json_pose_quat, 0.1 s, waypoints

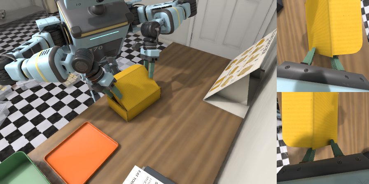R 544 -130 112, 19 39 -90, 84 40 35, 48. L 503 74 112, 33 -28 -90, -92 11 -37, 48. Base. Camera 1070 -312 642, -63 36 -69, 53 85 -4
{"right": {"position": [0.544, -0.130, 0.112], "rotation": [0.019, -0.498, -0.838, -0.222], "gripper": 0.048}, "left": {"position": [0.503, 0.074, 0.112], "rotation": [0.034, -0.632, 0.743, -0.218], "gripper": 0.048}, "base": [0.000, 0.000, 0.000]}

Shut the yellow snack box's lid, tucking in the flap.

{"right": {"position": [0.548, -0.141, 0.118], "rotation": [0.038, -0.443, -0.871, -0.209], "gripper": 0.056}, "left": {"position": [0.507, 0.078, 0.111], "rotation": [0.041, -0.554, 0.800, -0.226]}}
